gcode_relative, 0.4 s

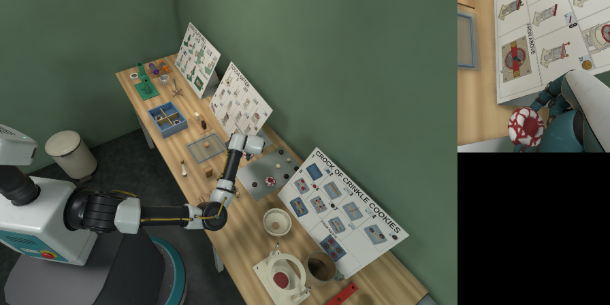R 514 -569 101, 2 0 -100, 100 7 1, 30, tips 15 15 124, 15 76 126, 6 43 65, -10 41 58, -21 40 53. Base. Camera -223 -578 1072, 60 8 -80, 14 -99 0

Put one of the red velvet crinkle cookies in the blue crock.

G91 G1 X32.5 Y88.4 Z2.3 A-0.2 B0.1 C5.2 S15.1
M100 (middle) 0.0 1.0 -1.5
M100 (ring) -0.4 0.8 -1.4
M100 (little) -0.3 0.8 -1.0
